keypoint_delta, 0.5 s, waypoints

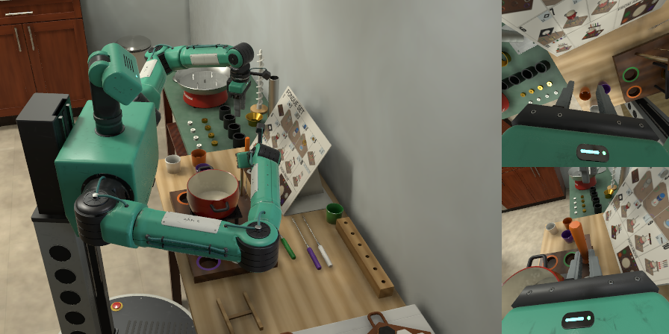R 7 1084 1560, -24 56 79, 96 1 28, 13. L -22 1056 1824, 0 100 -1, -29 -1 -96, 44. Base. Camera 1309, 1 58 81, 100 -2 0

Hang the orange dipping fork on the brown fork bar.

R501498501481503492516503503 L500500500500500500500500500 B500500500
